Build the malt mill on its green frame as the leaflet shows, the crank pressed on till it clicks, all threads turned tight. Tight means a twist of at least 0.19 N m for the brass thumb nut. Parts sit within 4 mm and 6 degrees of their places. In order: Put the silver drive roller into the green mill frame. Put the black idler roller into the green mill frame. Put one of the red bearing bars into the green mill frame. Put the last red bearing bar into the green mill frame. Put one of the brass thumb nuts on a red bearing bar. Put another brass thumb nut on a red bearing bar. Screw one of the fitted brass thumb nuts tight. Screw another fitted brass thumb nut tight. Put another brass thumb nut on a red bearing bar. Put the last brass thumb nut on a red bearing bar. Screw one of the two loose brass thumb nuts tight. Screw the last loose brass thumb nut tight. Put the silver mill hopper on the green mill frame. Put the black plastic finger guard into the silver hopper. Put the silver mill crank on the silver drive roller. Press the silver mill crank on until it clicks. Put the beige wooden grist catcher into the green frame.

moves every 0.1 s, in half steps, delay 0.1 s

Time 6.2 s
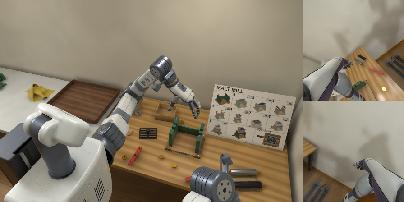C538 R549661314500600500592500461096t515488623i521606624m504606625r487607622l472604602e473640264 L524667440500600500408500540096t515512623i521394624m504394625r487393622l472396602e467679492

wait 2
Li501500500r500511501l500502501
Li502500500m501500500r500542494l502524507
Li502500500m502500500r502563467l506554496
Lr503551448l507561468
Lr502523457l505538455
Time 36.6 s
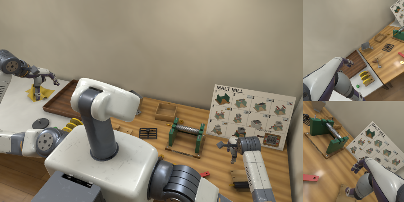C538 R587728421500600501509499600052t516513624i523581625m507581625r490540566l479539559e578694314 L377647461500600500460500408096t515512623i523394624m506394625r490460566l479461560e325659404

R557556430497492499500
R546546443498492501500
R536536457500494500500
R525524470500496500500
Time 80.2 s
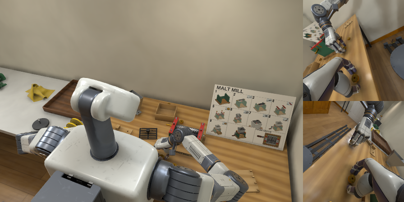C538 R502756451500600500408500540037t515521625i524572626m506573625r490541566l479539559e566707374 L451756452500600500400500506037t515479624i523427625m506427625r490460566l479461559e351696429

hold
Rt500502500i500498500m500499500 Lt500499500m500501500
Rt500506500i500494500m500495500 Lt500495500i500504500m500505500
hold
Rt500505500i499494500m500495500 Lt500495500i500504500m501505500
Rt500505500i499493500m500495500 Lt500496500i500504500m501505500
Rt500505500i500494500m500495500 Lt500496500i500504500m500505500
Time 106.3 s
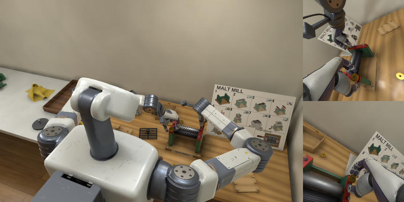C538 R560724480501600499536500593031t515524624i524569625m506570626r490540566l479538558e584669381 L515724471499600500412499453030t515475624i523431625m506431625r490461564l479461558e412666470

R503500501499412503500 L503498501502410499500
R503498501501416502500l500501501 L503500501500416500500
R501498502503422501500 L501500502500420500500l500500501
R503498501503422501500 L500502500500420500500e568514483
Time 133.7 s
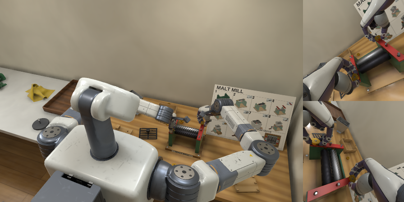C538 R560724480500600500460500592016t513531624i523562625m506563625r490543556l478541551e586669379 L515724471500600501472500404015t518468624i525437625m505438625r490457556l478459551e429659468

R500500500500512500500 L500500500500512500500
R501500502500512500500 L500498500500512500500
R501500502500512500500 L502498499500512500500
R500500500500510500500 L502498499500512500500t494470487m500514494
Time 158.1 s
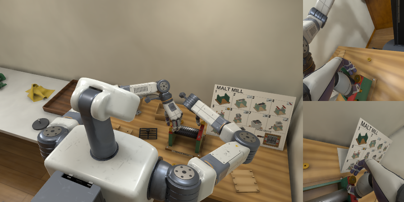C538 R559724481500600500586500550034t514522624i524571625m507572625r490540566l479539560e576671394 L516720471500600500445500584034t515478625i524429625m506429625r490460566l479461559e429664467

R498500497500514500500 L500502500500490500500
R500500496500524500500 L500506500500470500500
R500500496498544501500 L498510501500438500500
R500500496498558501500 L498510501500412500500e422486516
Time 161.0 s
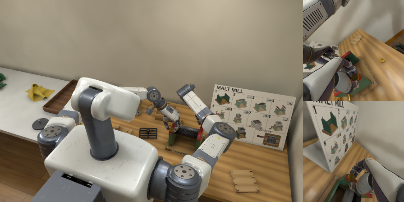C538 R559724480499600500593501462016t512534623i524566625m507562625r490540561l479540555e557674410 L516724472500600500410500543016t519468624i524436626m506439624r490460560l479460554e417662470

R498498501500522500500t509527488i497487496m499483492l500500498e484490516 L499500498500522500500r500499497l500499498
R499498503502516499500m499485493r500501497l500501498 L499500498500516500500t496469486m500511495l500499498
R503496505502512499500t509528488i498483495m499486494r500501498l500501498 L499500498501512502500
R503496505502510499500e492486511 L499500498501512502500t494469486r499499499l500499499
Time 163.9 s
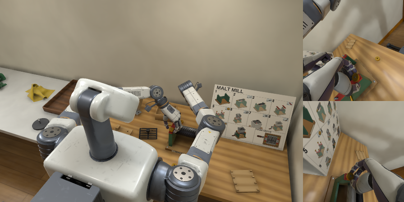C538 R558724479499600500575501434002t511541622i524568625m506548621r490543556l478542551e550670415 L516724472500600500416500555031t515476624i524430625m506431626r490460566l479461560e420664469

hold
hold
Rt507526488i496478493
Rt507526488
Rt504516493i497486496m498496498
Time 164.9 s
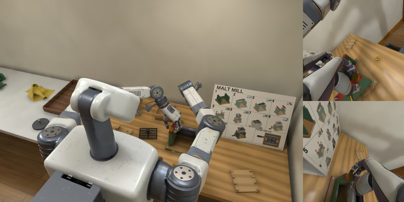C538 R557724480499600500575501434011t512535621i526571626m507551621r490543556l478542551e549670416 L516724472500600500416500555031t515476624i524430625m506431626r490460566l479461560e420664469

Rt502487503i498510499m501529504r500498506l501498505
Rt502492502i498503499m500523502r500499503l501499503
R502500499i499495500m498508501r500497504l501499506 L500500500
Rt501500500i500492500m498496500r500498504
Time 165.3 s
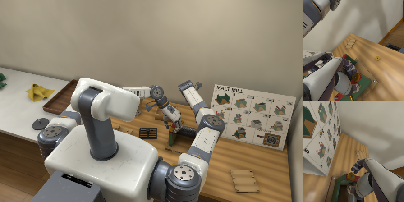C538 R558725480499600500575501434046t514520624i524580625m508582625r490541561l478540555e550670416 L516724472500600500416500555031t515476624i524430625m506431626r490460566l479461560e420664469

Rm499491500l501499504
Ri500497500l500500502
R503500501500494500500r500501501
R509498504502478499500t500501500m500498500r500501501
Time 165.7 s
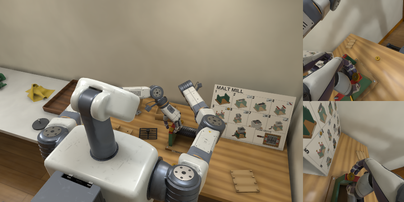C538 R558724480499600500575501434038t515520624i524573625m506574625r490539565l478539559e550670415 L516724472500600500416500555031t515476624i524430625m506431626r490460566l479461560e420664469

R513496507502452499500
R512496505502418499500r500500501
R507498501501404497500e582490446
R503500498501422497500
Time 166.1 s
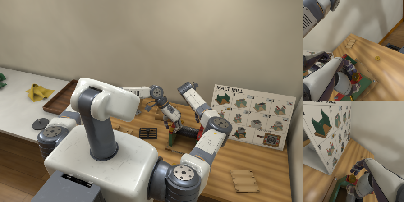C538 R560724481499600501596501471037t515521624i524573625m506572625r490540566l478539560e562669408 L516724472500600500416500555031t515476624i524430625m506431626r490460566l479461560e420664469

R500498500500450500500
R499498503
R499500503500494500500
hold
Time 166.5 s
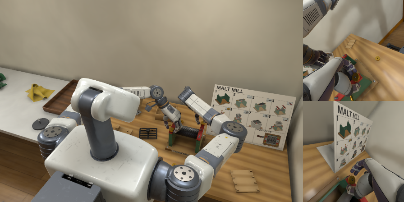C538 R560724481500600500600500502037t515521624i524573625m506572625r490540566l478539560e567668404 L516724472500600500416500555031t515476624i524430625m506431626r490460566l479461560e420664469

R500500500
Rt500503500i500495500m500496500
R498500497
R495502496500502500500i500495500m500496500
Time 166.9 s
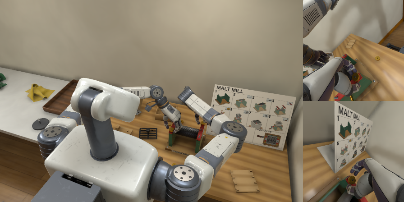C538 R560724481500600501600500502031t515523624i524569625m506570625r490540566l478539560e567668404 L516724472500600500416500555031t515476624i524430625m506431626r490460566l479461560e420664469

Rt500503500i500495500m500496500
Ri500495500m500496500
R500500500500502500500t500503500i500495500m500496500
R500500500500506500500t500503500i500495500m500496500
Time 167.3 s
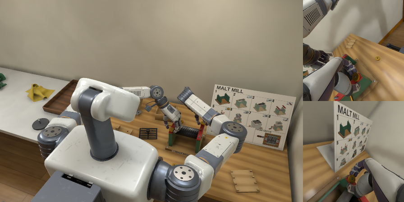C538 R560724481500600501600500501024t515526624i524564626m506565625r490540566l478539560e567668404 L516724472500600500416500555031t515476624i524430625m506431626r490460566l479461560e420664469

R498500501500516500500i499500500m500496501
R498500501500526500500t500503500m500496500
R498500501500530500500t500502500i500496499m500499499
R497502499500530500500t501515496i499489497m499493496r500501498l501500498
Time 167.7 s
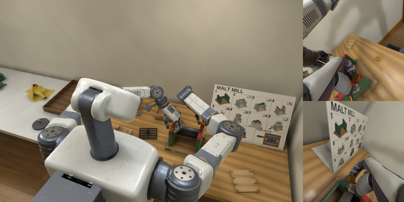C538 R560724481500600501599500485021t515527624i523563626m506563626r490540566l478539560e564669407 L516724472500600500416500555031t515476624i524430625m506431626r490460566l479461560e420664469

R497502499500530500500t503526491i498484495m499486494r500500497
R498500501500530500500t504531487i497483493m499484492r500500497l501500497
R500500500500532500500i497482493r500500497
R499500498500532500500t505530488m500484493r500500497l501500497e477490517
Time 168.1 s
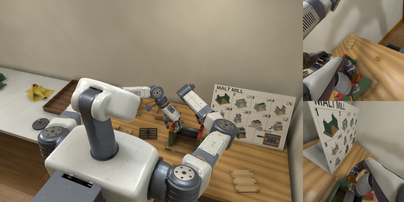C538 R560724481500600501593500464016t513530623i524561625m506562625r490540563l479539557e558670410 L516724472500600500416500555031t515476624i524430625m506431626r490460566l479461560e420664469

R499500498500530500500t506528489i497483494m500485493r500500497
R500500500500530500500r500500497l500500498e475486521
R498500501500532500500t508530488m498484493r500501497l500500498
R498500501500532500500t509530487l500501498
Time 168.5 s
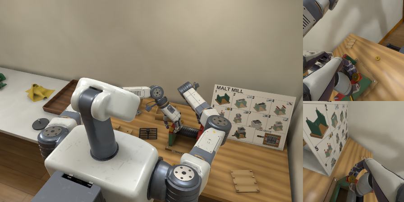C538 R560724481501600501583500444015t510530623i525559625m507562625r490540559l479539554e553668414 L516724472500600500416500555031t515476624i524430625m506431626r490460566l479461560e420664469

R497500499500530500500t511530487m498483492r500501498l500501498
R497500499500526500500
hold
R499500498500506500500t514529488i495483493r500501499l500501499
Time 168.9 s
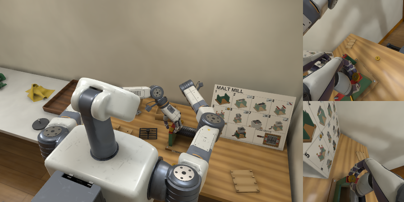C538 R560724481501600501573500431013t509532623i526559625m504562625r490541557l479540552e548668417 L516724472500600500416500555031t515476624i524430625m506431626r490460566l479461560e420664469

hold
hold
R500500500501506502500t515529487i494482492r499501499
R500500500501510502500
R500500500500512500500
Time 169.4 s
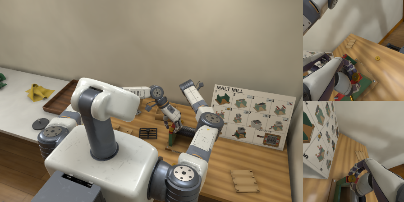C538 R560724481501600501571500429013t510532623i527559625m504562625r490542556l478541551e547668417 L516724472500600500416500555031t515476624i524430625m506431626r490460566l479461560e420664469

R500500500500510500500t516529487
hold
Rt517529487i493481491r500501500
hold
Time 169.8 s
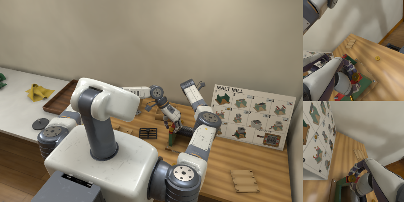C538 R560724481501600501568500426013t510532623i526559625m504562625r490542556l478541551e546667418 L516724472500600500416500555031t515476624i524430625m506431626r490460566l479461560e420664469

R499500498
R500498500500502500500t517531487i499478492m501486494
R501500502500500500500t515531486i501478492m501489495
hold
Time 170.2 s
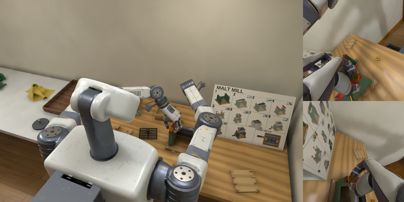C538 R559724480500600500567500426015t514531623i522563626m505558624r490543556l478541551e547668417 L516724472500600500416500555031t515476624i524430625m506431626r490460566l479461560e420664469

Rt512530487i497476490
hold
Rt510526489i496479491m500492496 L501502502t500502500i500498500m500497500
Rt504511497i497491498m500497499
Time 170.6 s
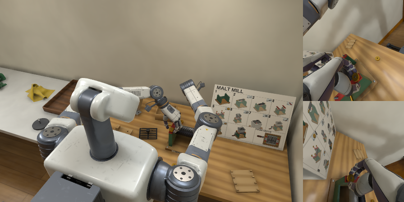C538 R559724480501600500568500426015t515531623i524563626m505558624r490543556l478541551e547668417 L516724472500600500416500555031t515476624i524430625m506430626r490460566l479461560e420664469

Rt500499500i499501500m500501500
Rt501498500i501503500m500503500
Rt502496500i500505500m500504500
Rt502491500i500510499m500511500r500498503l500499501
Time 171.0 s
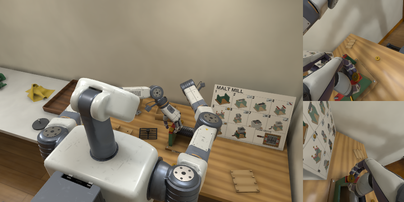C538 R560724480501600500567500426021t515527624i524566626m505562624r490543556l478541551e547668417 L516724472500600500416500555035t515478624i524428625m506428626r490460566l479461560e420664469

Rt501491500i500507499m501513500r500499503l501498505
Rt500496501m501510501r500498506
Ri500499500m501503501r500500504l500499503
Ri500499500m500499501r500500504l500500502
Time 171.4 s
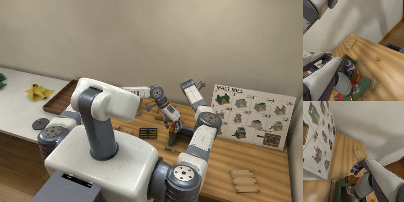C538 R560724481501600501567500426038t515520624i524573625m506574625r490541562l478539556e547668418 L516724472500600500416500555035t515478624i524428625m506428626r490460566l479461560e420664469

Rm500498500r500500502l500500502
Rr500500502 L500484500
Rr500500502l501500502 L500462500
R500484500500502500500e503480505 L500444500
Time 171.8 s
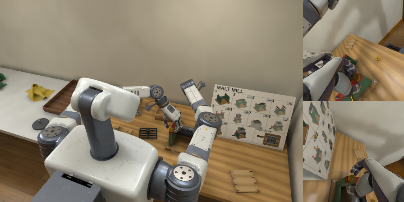C538 R560724481501600501568500426036t515521625i524572625m506572625r490541564l478539558e547668418 L516721472500600500416500555035t515478624i524428625m506428626r490460566l479461560e419662470

R501462502r500499501e507458505 L500438500
R501442502r500499501l500500501e511444508 L500446500
R500436500e512438505 L500458500
R500444500e508444502 L499478498
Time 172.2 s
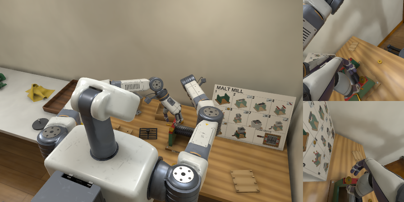C538 R560714481501600501567500426036t515521625i524572625m506572625r490540566l479539559e549657418 L516710472500600500416500555035t515478624i524428625m506428626r490460566l479461560e419657470

R502458499e507460501
R500480500 L500500500
R500492500
hold
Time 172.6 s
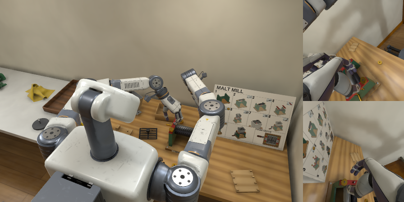C538 R560709481501600501567500426036t515521625i524572625m506572625r490540566l478539560e549652418 L516709472500600500416500555035t515478624i524428625m506428626r490460566l479461560e418656470

hold
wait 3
L499500498
L498498497
hold
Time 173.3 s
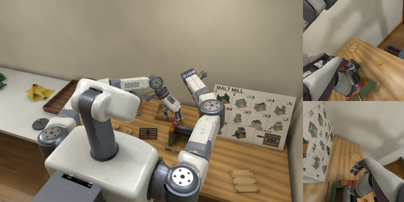C538 R560709481501600501567500426036t515521625i524572625m506572625r490540566l478539560e549652418 L516709472500600500416500555035t515478624i524428625m506428626r490460566l479461560e418656470

hold
hold
B500500497
B500500485
B500500467
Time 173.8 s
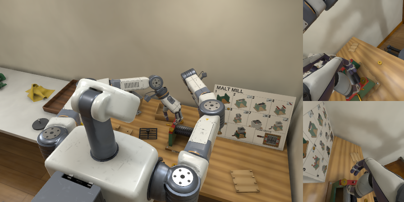C538 R560709480501600501566500425036t515521625i524572625m506572625r490540566l478539560e550652417 L516709471500600500417500555035t515478624i524428625m506428626r490460566l479461560e420656471

B500500450
B500500439
B500500437
L500500500 B500500442
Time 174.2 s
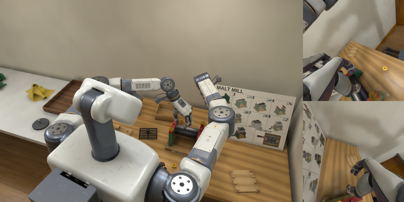C538 R579709463501600501555500416036t515521625i524572625m506572625r490540566l478539560e560652400 L534709461500600500426500567035t515478624i524428625m506428626r490460566l479461560e440656475

B500500456
B500500474
hold
hold
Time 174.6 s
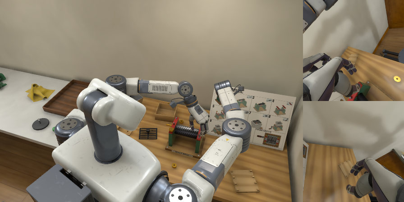C538 R591709448501600501545500411036t515521625i524572625m506572625r490540566l478539560e565652391 L546709451500600500433500575035t515478624i524428625m506428626r490460566l479461560e451656475

hold
hold
hold
hold
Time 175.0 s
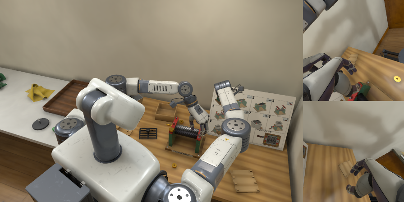C538 R590708449501600500546500411036t515521625i524572625m506572625r490540566l478539560e564652391 L545709451500600500433500574035t515478624i524428625m506428626r490460566l479461560e451656475

hold
hold
R493500498500490500500i500501500m500501500 L498502516500490500500t500501500i500499500m500499500
R486500497500478500500 L495504532500480500500
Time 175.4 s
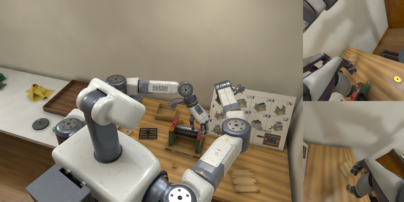C538 R590709449501600500546500411036t515521625i524572625m506572625r490540566l478539560e565652390 L545709451500600500433500574035t515478624i524428625m506428626r490460566l479461560e450656475

R479498495500464500500 L492508555500466500500
R473498495500456500500 L490510568500456500500
R468500495500448500500 L489512580500448500500
R465502495500442500500e522438471 L488512586500446500500e460484511
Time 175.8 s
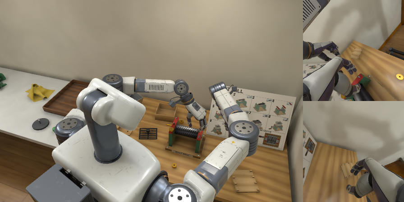C538 R586708448501600501568500426037t515521625i524573625m506573625r490540566l478539560e571650384 L544711463500600500416500554037t515479624i524427625m506427626r490460566l479461560e443656478

R463500494500440500500 L487514590500444500500
R465498492499442501500 L486512589501442499500
R465502492499442501500 L487514587501442499500
R468500495500442500500 L490512590500442500500
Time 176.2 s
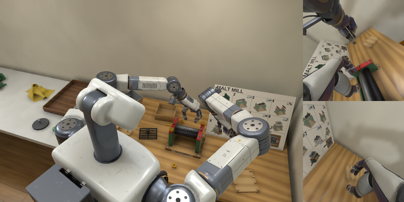C538 R578709447501600501592500461037t515521625i524573625m506573625r490540566l478539560e576641378 L541713482500600500401500516037t515479624i524427625m506427626r490460566l479461560e437653480

R465500495500442500500 L488514589500444500500e494484503
R465498495500442500500 L488514589500444500500e500480500
R463500494499442501500 L488518589500442500500
R465500495499442501500 L487528587501442501500
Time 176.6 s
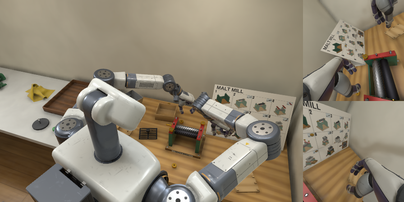C538 R571708445501600501600499502037t515521625i524573625m506573625r490540566l478539560e580638371 L538716500500600499403500476037t515479624i524427625m506427626r490460566l479461560e436650480

R468500495501442501500 L490556582501448501500
R466500494501440501500 L493586571500456500500
R465500495500440500500 L495606547500470500500
R465500495500442500500 L497604523501482499500e530552488
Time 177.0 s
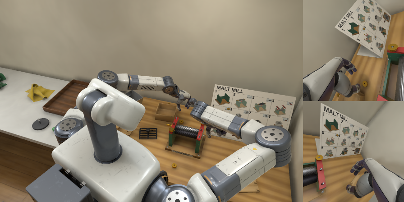C538 R563709444500600500590500543037t515521625i524573625m506573625r490540566l478539560e584638364 L536729516500600499417500444037t515479624i524427625m506427626r490460566l479461560e442657478

R465502495500442500500 L498592507e523544486
R465506492501442501500 L500574500
R465512492501442501500 L500552500
R463518494500442500500e512506472 L500536500
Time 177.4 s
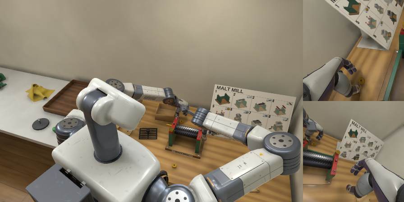C538 R556709443500600501564500577037t515521625i524573625m506573625r490540566l478539560e587638357 L536747518500600500420500440037t515479624i524427625m506427626r490460566l479461560e446666476

R465524495500442500500e507506479 L500516500
R465528495500442500500e507510482
R466534494499442501500e506512486 L500500500
R466538494499442501500e506512489
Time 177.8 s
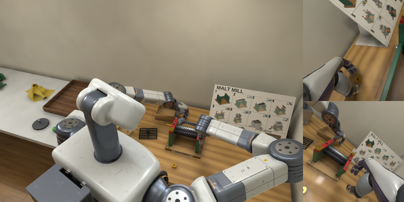C538 R549714442500600500528500596037t515521625i524573625m506573625r490540566l478539560e588640353 L536750518501600500420500440037t515479624i524427625m506427626r490460566l479461560e446667475

R466542494501442501500e503510494
R465540495501442501500
R463540494500440500500
R465540495500440500500
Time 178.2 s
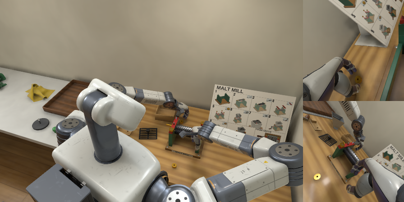C538 R541723440500600500486500599037t515521625i524573625m506573625r490540566l478539560e588641354 L536750518500600500420500440037t515479624i524427625m506427626r490460566l479461560e446667475

R465540495500442500500e490498530
R465540495500442500500e492516527
R463540494500440500500e495538521
R466540494500440500500
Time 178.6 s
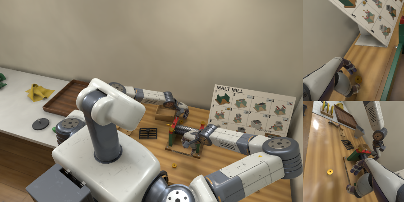C538 R534731439500600499447500585037t515521625i524573625m506573625r490540566l478539560e586644360 L536750518500600500420500440037t515479624i524427625m506427626r490460566l479461560e447667475

R466540494500440500500
R463540494501440501500
R463540494501440501500
R463540494500442500500e480558528
